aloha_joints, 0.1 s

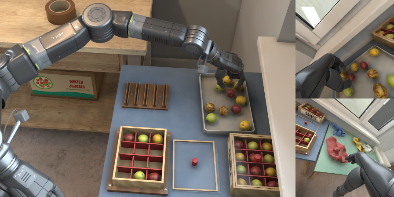R joints 126 29 -66 127 -96 115 -82, 429 -75 187, 0 0 -100, 100 -9 0, 96, tips 15 -12 123, 21 106 124, 4 106 125, -13 107 122, -28 104 102. L joints -51 126 63 53 89 -44 20, 734 553 76, 14 8 -99, -94 -30 -16, 21, tips 15 -22 124, 15 -72 126, 6 -43 74, -10 -40 66, -21 -39 59. Torso joints 87. Camera 801 -382 1034, -24 61 -76, 93 36 0
[-0.888, 2.193, 1.100, 0.931, 1.557, -0.773, 0.351, 0.22, 0.015, -0.022, 0.124, 0.015, -0.072, 0.126, 0.006, -0.043, 0.074, -0.010, -0.040, 0.066, -0.021, -0.039, 0.059, 2.208, 0.503, -1.143, 2.216, -1.667, 2.003, -1.439, 1.00, 0.015, -0.012, 0.123, 0.021, 0.106, 0.124, 0.004, 0.106, 0.125, -0.013, 0.107, 0.122, -0.028, 0.104, 0.102, 0.087]

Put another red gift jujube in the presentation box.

[-0.940, 2.207, 1.115, 0.859, 1.599, -0.724, 0.289, 0.22, 0.015, -0.022, 0.124, 0.015, -0.073, 0.126, 0.006, -0.043, 0.074, -0.010, -0.040, 0.065, -0.021, -0.039, 0.059, 2.208, 0.503, -1.142, 2.217, -1.666, 2.003, -1.438, 1.00, 0.015, -0.012, 0.123, 0.021, 0.106, 0.124, 0.004, 0.106, 0.125, -0.013, 0.107, 0.122, -0.028, 0.104, 0.102, 0.087]
